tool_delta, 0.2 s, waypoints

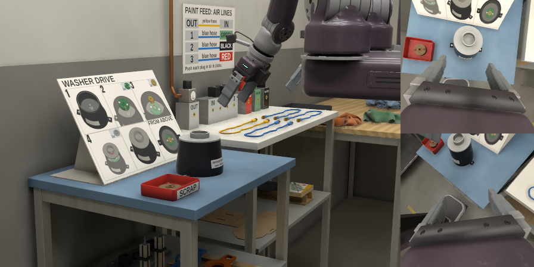R 292 160 1624, -62 76 -21, -32 1 95, 94. L 89 172 1453, -46 84 30, 54 0 84, 94. Camera 386, 0 18 98, 100 0 0

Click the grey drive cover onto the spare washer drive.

done
